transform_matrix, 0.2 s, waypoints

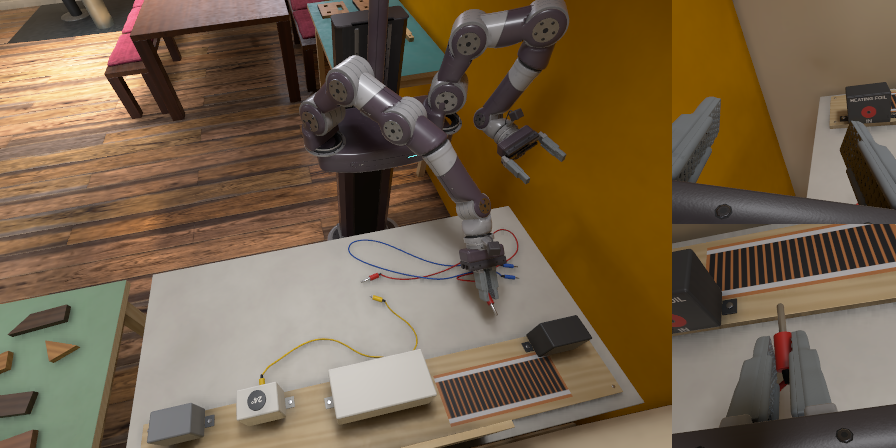R 597 117 114, 77 1 -64, 1 -100 1, 14. L 343 352 260, 97 22 -7, 18 -90 -41, 94. Base. Camera 879 -297 897, -60 9 -79, 21 98 -5
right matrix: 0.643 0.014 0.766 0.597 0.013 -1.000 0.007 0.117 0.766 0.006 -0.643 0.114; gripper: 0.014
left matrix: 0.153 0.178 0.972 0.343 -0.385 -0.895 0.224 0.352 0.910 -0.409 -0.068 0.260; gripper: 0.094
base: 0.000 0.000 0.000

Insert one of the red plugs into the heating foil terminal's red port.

right matrix: 0.643 0.013 0.765 0.597 0.015 -1.000 0.005 0.120 0.765 0.008 -0.643 0.114; gripper: 0.000
left matrix: 0.153 0.177 0.972 0.343 -0.384 -0.896 0.223 0.355 0.911 -0.407 -0.069 0.259
base: 0.000 0.051 -0.002
